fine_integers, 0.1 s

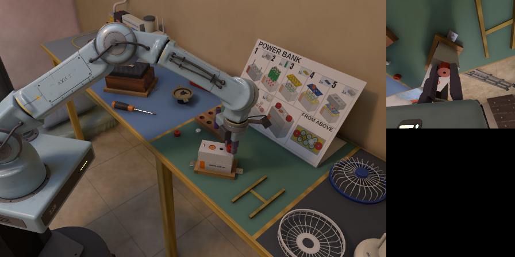R 667 194 101, 0 0 -100, 63 -78 0, 22. Base. Camera 706 -486 725, -18 76 -63, 97 23 0
66700,19415,10080,-29588,-10427,-4,2216,0,0,0

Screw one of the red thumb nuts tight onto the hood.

66258,19266,9985,-30984,-4983,-6,1347,-1,-7,1
